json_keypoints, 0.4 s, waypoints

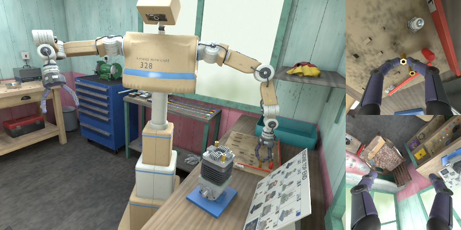R 404 -371 1212, 30 33 -89, -35 91 22, 120, tips 0 -68 146, 0 68 147. L 123 635 886, 0 0 -100, 77 64 0, 10, tips 0 14 146, 0 -13 147. Base. Camera 1174 189 1519, -93 -8 -36, -11 99 6
{"right": {"points": [367.9, -411.0, 1319.1, 429.1, -434.4, 1196.7, 379.6, -307.6, 1227.3], "thumb": [0.0, -68.4, 145.9], "index": [0.0, 67.7, 146.9]}, "left": {"points": [123.1, 635.3, 1006.1, 135.0, 644.9, 886.1, 111.9, 625.7, 886.1], "thumb": [0.0, 13.8, 146.2], "index": [0.0, -12.8, 147.0]}, "base": [0.0, 0.0, 0.000]}

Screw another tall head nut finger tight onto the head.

{"right": {"points": [367.7, -411.0, 1319.1, 429.0, -434.3, 1196.8, 379.4, -307.4, 1227.4], "index": [0.0, 67.4, 147.0]}, "left": {"points": [123.2, 635.6, 1016.4, 131.3, 642.0, 896.4, 115.9, 629.2, 896.4], "thumb": [0.0, 0.3, 139.8], "index": [0.0, 6.7, 137.6]}, "base": [0.1, 0.0, 0.000]}
